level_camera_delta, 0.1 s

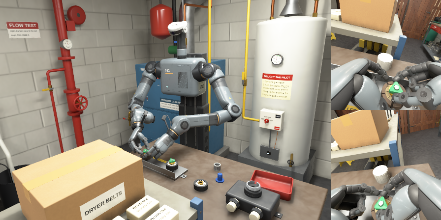R -133 533 1084, 57 67 -48, -74 16 -65, 15, tips 17 24 124, 25 67 125, 6 44 75, -13 40 67. L -106 545 1075, -66 70 27, 30 -9 95, 44, tips 17 -5 124, 27 -87 125, 6 -44 75, -13 -40 67. Camera 1443, -1 28 96, 100 5 0

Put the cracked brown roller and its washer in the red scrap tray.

R499500500500500500498t500499500i499494500m500500500r500500500 L490510504500500500495t500497500i500506500m500500501r500500500
